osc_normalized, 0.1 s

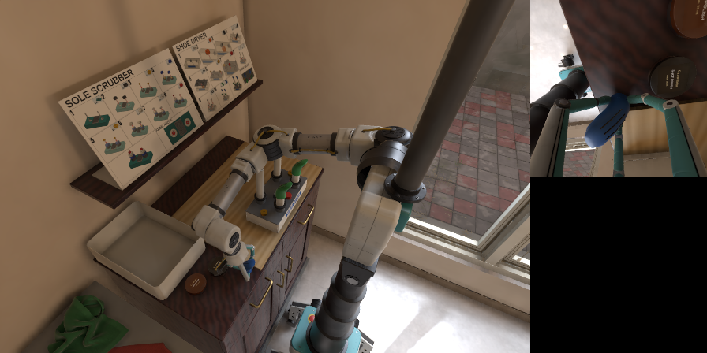R 354 103 30, -6 -23 -97, 75 -65 10, 33, tips 0 -23 198, 20 12 199, -19 11 198. Base. Camera 44 551 1019, 33 -64 -69, -89 -46 0

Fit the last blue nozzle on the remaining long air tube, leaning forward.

[0.022, -0.066, 0.117, 0.010, -0.013, -0.014, 0.80, 0.000, 0.000, 0.000, 0.000, 0.000, 0.000, 0.000, 0.000, 0.000, 0.000, 0.000, 0.000]
